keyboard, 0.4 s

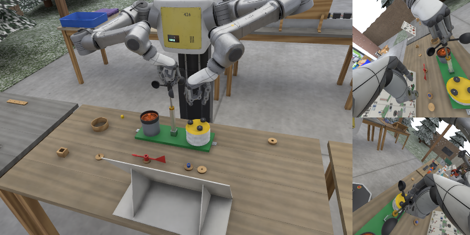R -67 528 985, 0 100 5, 100 0 -5, 13, tips 16 34 134, 26 62 136, 7 64 135, -11 47 60. L 43 525 809, 0 100 0, 100 0 7, 18, tips 15 -27 134, 17 -75 135, 7 -46 80, -11 -44 71. Base. Camera 847, -4 59 81, 100 7 0

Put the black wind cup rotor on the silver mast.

R> f15 x13 index 0 -1 -1
